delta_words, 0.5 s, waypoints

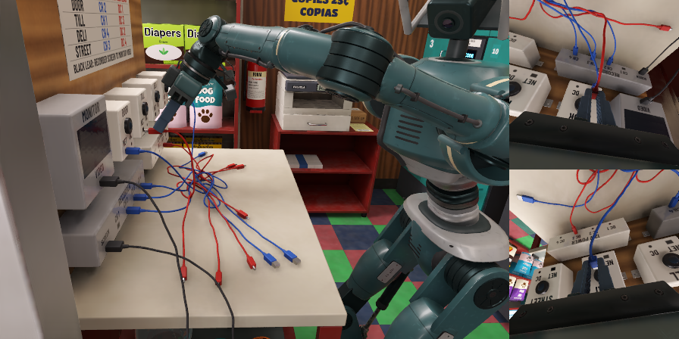R -207 206 1040, -57 82 -1, 1 0 -100, 14. L -184 204 715, -56 83 -5, 11 1 -99, 11. Base. Camera 456, 1 38 92, 100 -4 0

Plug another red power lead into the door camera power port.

R up 4 away 4 ccw 3 close 7 L left 2 away 6 cw 4 close 11 B500500500
